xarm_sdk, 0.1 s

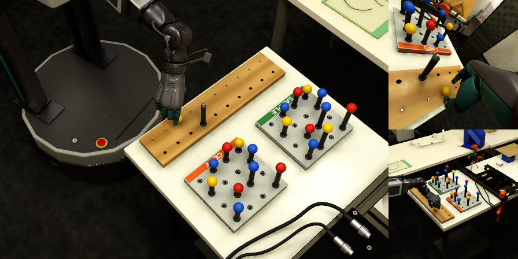R 591 -169 58, 0 0 -100, 43 -90 0, 20, tips 15 20 122, 15 74 123, 6 36 87, -9 32 78, -18 32 70. Base. Camera 1087 -784 1239, -31 43 -85, 82 57 -1
arm.set_servo_cartesian([591.3, -169.1, 57.9, 180.0, 0.1, 25.5])
arm.set_gripper_position(184)
arm.move_thumb(14.6, 20.1, 121.9)
arm.move_index(15.1, 74.2, 123.2)
arm.move_middle(6.3, 36.3, 86.7)
arm.move_ring(-8.9, 31.6, 78.2)
arm.move_little(-18.3, 32.1, 70.0)
base.move(0.0, 0.0, 0.0)

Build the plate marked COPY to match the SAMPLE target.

arm.set_servo_cartesian([590.7, -168.8, 42.1, 180.0, 0.1, 25.5])
arm.set_gripper_position(72)
arm.move_thumb(14.6, 30.1, 121.9)
arm.move_index(15.1, 66.3, 123.1)
arm.move_middle(6.3, 36.3, 86.3)
arm.move_ring(-9.1, 31.6, 77.2)
arm.move_little(-17.5, 32.4, 70.0)
base.move(-0.1, -0.1, 0.0)
